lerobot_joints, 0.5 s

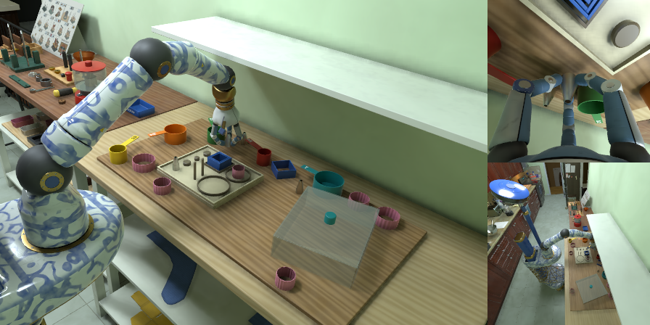R joints 10 47 21 75 -15 47 -85, 680 44 912, 23 9 -97, -13 99 6, 24, tips 0 -20 146, 17 10 146, -17 9 146. Torso joints 517. Base. Camera -218 -804 1585, 65 55 -52, 68 -73 6
{"j1.pos": 10.4, "j2.pos": 47.1, "j3.pos": 21.3, "j4.pos": 75.0, "j5.pos": -15.2, "j6.pos": 47.0, "j7.pos": -85.2, "grip.pos": 17, "thumb_x.pos": 0.0, "thumb_y.pos": -20.2, "thumb_z.pos": 145.7, "index_x.pos": 17.3, "index_y.pos": 9.7, "index_z.pos": 145.5, "middle_x.pos": -17.0, "middle_y.pos": 9.2, "middle_z.pos": 145.9, "t1.pos": 516.8, "forward.pos": 0.0, "left.pos": 0.0, "turn_left.pos": 0.0}

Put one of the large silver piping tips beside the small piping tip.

{"j1.pos": 11.2, "j2.pos": 27.6, "j3.pos": 19.6, "j4.pos": 103.8, "j5.pos": -12.4, "j6.pos": 36.5, "j7.pos": -72.5, "grip.pos": 6, "thumb_x.pos": 0.0, "thumb_y.pos": -13.5, "thumb_z.pos": 143.1, "index_x.pos": 8.1, "index_y.pos": 4.5, "index_z.pos": 141.3, "middle_x.pos": -6.6, "middle_y.pos": 3.7, "middle_z.pos": 141.0, "t1.pos": 516.8, "forward.pos": 0.1, "left.pos": 0.0, "turn_left.pos": 0.0}
